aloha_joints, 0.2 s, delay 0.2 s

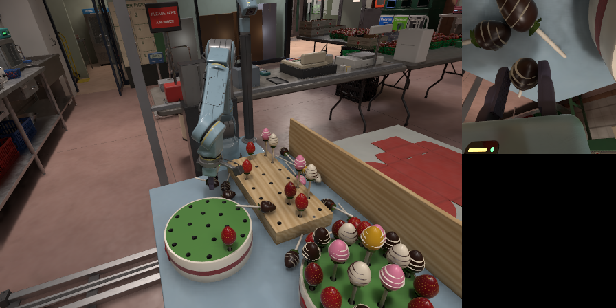R joints 8 24 -17 103 -14 66 77, 496 -179 66, -7 -4 -100, 86 -52 -4, 35. Torso joints 350. Base. Camera 1153 -314 556, -83 26 -50, 34 94 -7
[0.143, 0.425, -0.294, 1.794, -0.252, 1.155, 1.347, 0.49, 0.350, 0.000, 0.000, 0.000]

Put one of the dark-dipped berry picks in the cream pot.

[0.419, 0.440, -0.117, 1.575, 0.052, 1.308, 1.008, 0.48, 0.350, 0.000, 0.000, 0.000]
